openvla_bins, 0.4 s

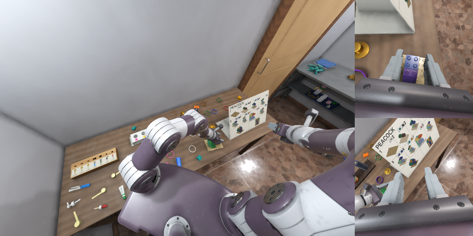R 482 44 572, 23 -12 96, 94 26 -20, 43. L 320 150 890, 70 28 66, 23 79 -57, 43. Base. Camera 904, 0 -60 -80

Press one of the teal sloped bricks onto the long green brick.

128 128 128 128 128 128 117 122 122 118 128 128 128 118 128 128 128
